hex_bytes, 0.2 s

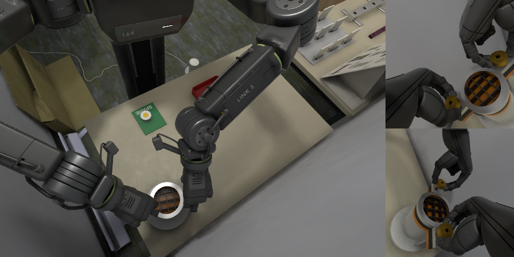R -63 545 49, 0 100 0, 93 1 -38, 20, tips 12 23 104, 20 56 106, 5 54 104, -9 36 47, -18 35 43. L 44 543 74, 0 100 0, -12 0 99, 18, tips 12 -24 104, 20 -54 105, 5 -56 105, -8 -34 48, -18 -34 43. Base. Camera 722, 9 90 42, 99 -10 0

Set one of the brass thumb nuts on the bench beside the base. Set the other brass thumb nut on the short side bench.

81D7B779C800804780F288068407EB8047F07FB7FF7EC7FD8008008008008008007B28447577FB7FF79BF398008008008008008008008008008027F07EF7FC7F47F5800800800
